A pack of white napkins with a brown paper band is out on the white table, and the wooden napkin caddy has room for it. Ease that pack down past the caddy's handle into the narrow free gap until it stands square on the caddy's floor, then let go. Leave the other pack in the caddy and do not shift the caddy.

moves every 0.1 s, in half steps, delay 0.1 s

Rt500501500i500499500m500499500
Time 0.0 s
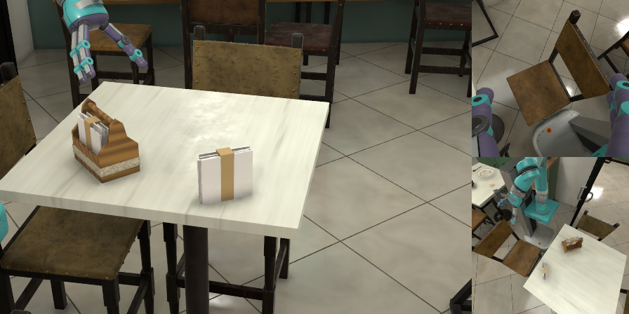C529 R454596499549574454446485417106t500437622i510562623m490562623e363567509

R505504510502496502500t500503501i500498501m500498501
R514512525502492504500t500514504i500490503m500490503
R527524544503486508500t500504500i500496500m500496500
R540536565507480512500t500503499i500496499m500496499
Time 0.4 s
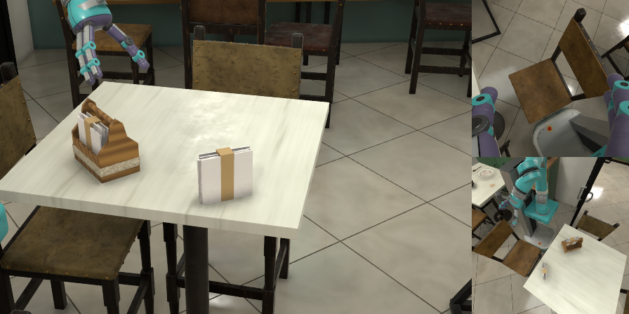C529 R456598502549576457449485415100t500443624i510558625m490558625e365567509

R547548579509474515500t500501498i500498499m500498499
R551554585509472515500t500508501i500495501m500495501
R552560588509470513500t500501499i500498499m500498499
R552564588509470513500t500502499i500497499m500497499
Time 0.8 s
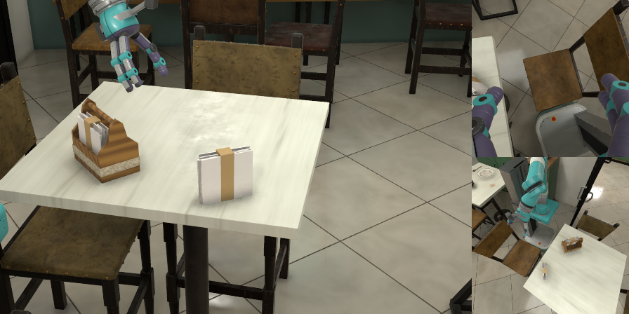C529 R465608519547583470467485407092t500448624i510554624m490554624e376569513

R551566585511470511500t500507499i500492499m500492499
R549570585511470511500t500507500i500499500m500499500
R549572581511468509500t500513501i500490501m500490501
R549576581511468509500t500499500i500497500m500497500
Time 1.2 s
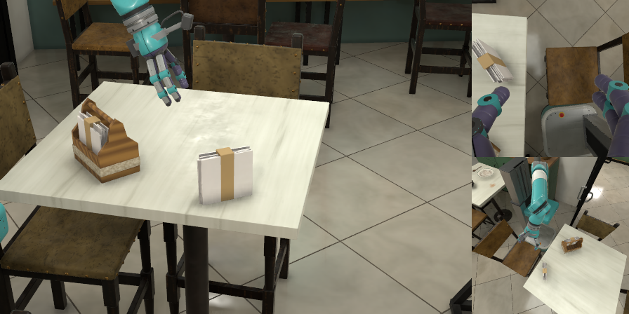C529 R476623537544588485488489401081t500453623i510549624m490549624e388574520

R547578577512466507500t500505499i500490499m500490499
R547582575514464507500t500504499i500491499m500491499
R544582569516464507500t500507499i500497499m500497499
R540582561516464505500t500505500i500495500m500495500
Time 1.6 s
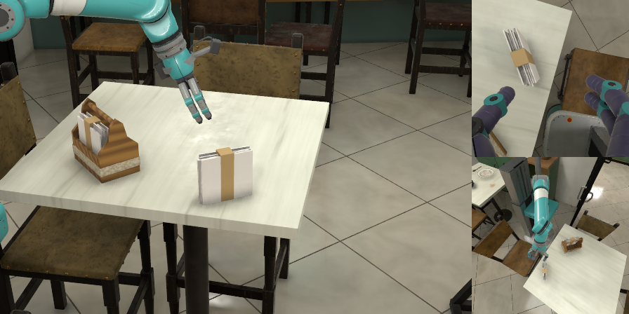C529 R486640554540592503513497401066t500459622i510539623m490539623e401582526

R533576548514464503500t500505500i500493500m500493500
R526566534514466501500t500516498i500483498m500483498
R517552519512474501500t500501500i500499500m500499500
R511536509508480499500t500507499i500497500m500497500
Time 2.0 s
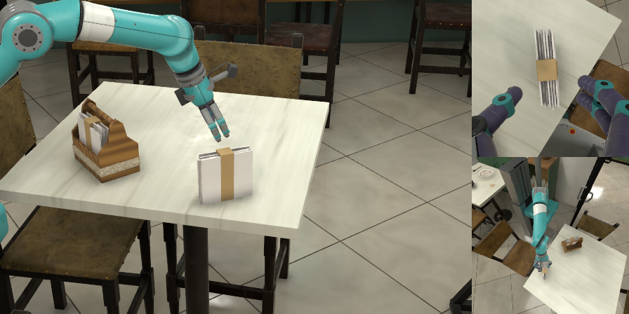C529 R492656564534592521538507408043t500470622i510528622m490528622e412593528

R506520504506488498500t500493501i500508501m500508501
Rt500495500
hold
Ri500502500m500502500
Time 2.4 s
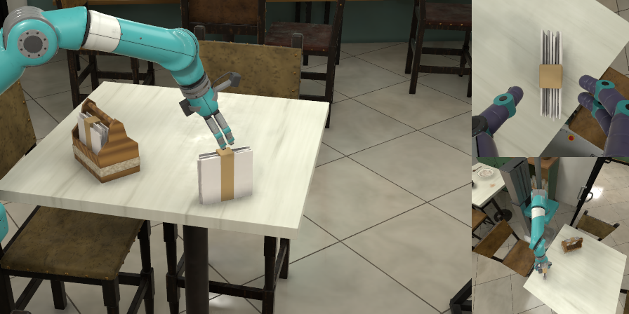C529 R493658564533591526543510410057t500464622i510535623m490535623e413594528

hold
R504512502
R508530507t500501500i500499500m500499500
R511548511t500502500
R513558511t500506500i500496500m500496500
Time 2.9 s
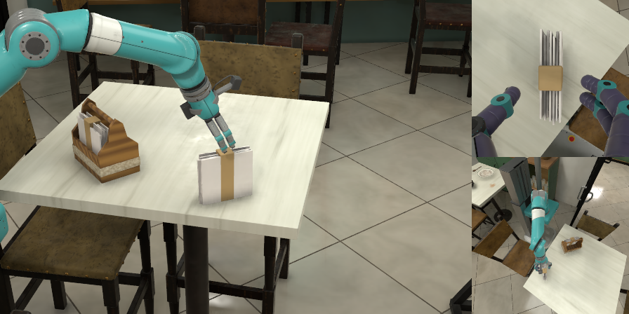C529 R493661565533591526543510410058t500463622i510535623m490535623e414595528

R509552509t500505500i500495500m500495500
R506538506t500505500i500495500m500495500
R502522504t500504500i500495500m500495500
R502508502i500498500m500498500
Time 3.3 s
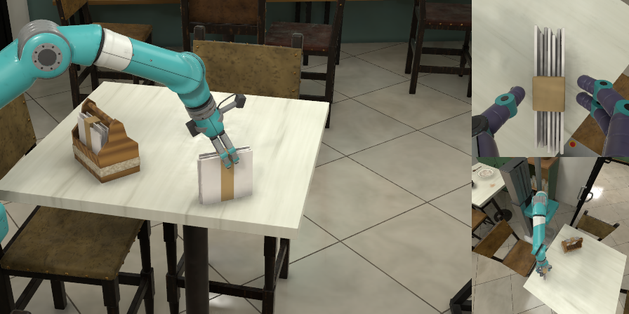C529 R495672567533591526543510410047t500469622i510531623m490531623e418601530

Rt500507499i500495499m500495499
Rt500502500i500498500m500498500
R500500500t500505499i500495499m500495499
Rt500504500i500495500m500495500
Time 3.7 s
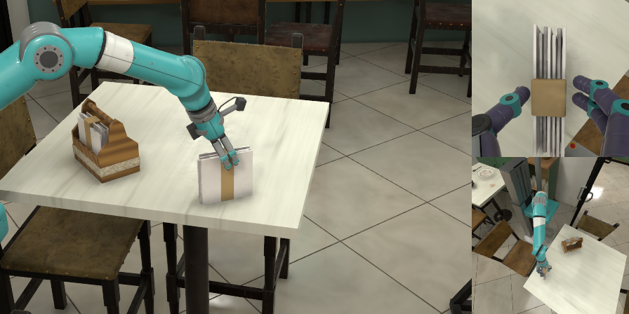C529 R496673567533591526543510410039t500474622i510527623m490527623e418601530

hold
Rt500504501i500496501m500496501
Rt500504500i500496500m500496500
Rt500504500i500495500m500495500
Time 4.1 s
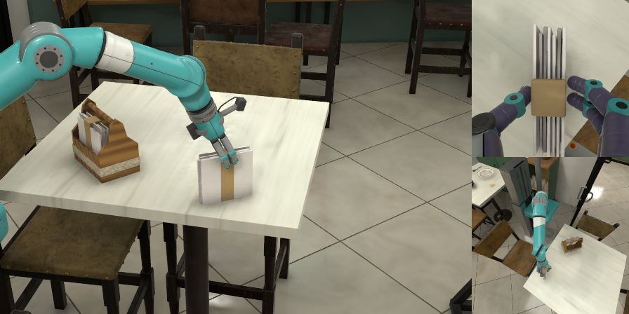C529 R496673567533591526543510410029t500479622i510522623m490522623e418601530

Rt500505500i500495500m500495500
Rt500501500i500499500m500499500
Rt500504499i500498499m500498499
Rt500508497i500495498m500495498
Rt500510497i500493498m500493498
Rt500509497
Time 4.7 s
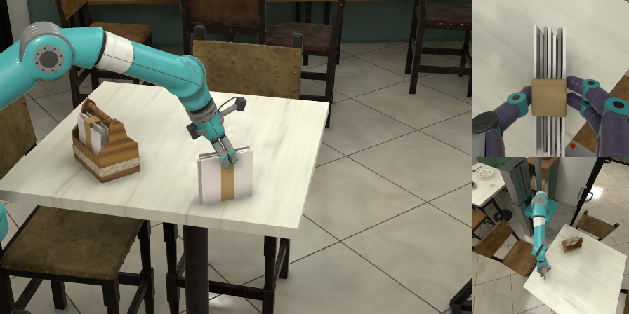C529 R496673567533591526543510410025t500480622i510520623m490520623e418601530

Ri500492498m500493498
Rm500492498
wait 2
R500498500
R500490500e502492500
R500474500e502476500
